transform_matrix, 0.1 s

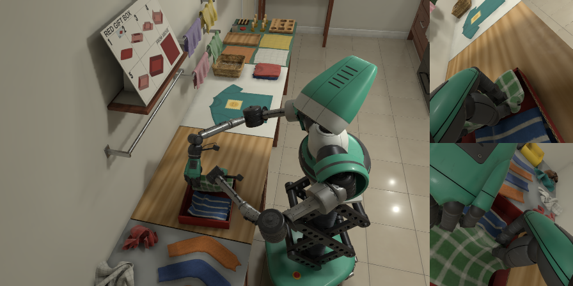R 591 -36 95, -1 -1 -100, 17 99 -1, 0, tips 16 38 125, 21 52 126, 8 51 126, -13 47 121, -27 49 110. L 470 -16 97, 1 0 -100, 15 99 0, 0, tips 15 -36 125, 22 -50 126, 5 -50 126, -13 -48 122, -27 -49 109. Base. Camera 446 975 1303, 4 -73 -68, -100 0 -6
right matrix: -0.986 0.167 -0.009 0.591 0.167 0.986 -0.012 -0.036 0.007 -0.014 -1.000 0.095; gripper: 0.000; thumb: 0.016 0.038 0.125; index: 0.021 0.052 0.126; middle: 0.008 0.051 0.126; ring: -0.013 0.047 0.121; little: -0.027 0.049 0.110
left matrix: -0.988 0.151 0.007 0.470 0.151 0.988 -0.002 -0.016 -0.007 0.000 -1.000 0.097; gripper: 0.000; thumb: 0.015 -0.036 0.125; index: 0.022 -0.050 0.126; middle: 0.005 -0.050 0.126; ring: -0.013 -0.048 0.122; little: -0.027 -0.049 0.109
base: 0.000 0.000 0.000

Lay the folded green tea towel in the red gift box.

right matrix: -0.986 0.167 -0.006 0.595 0.167 0.986 -0.011 -0.018 0.004 -0.012 -1.000 0.081; thumb: 0.022 0.083 0.098; index: 0.018 0.025 0.112; middle: 0.005 0.037 0.119; ring: -0.013 0.047 0.122; little: -0.028 0.049 0.110
left matrix: -0.989 0.151 0.006 0.473 0.151 0.989 0.000 0.002 -0.006 0.001 -1.000 0.083; thumb: 0.021 -0.083 0.097; index: 0.017 -0.023 0.112; middle: 0.005 -0.037 0.118; ring: -0.012 -0.048 0.122; little: -0.027 -0.050 0.109
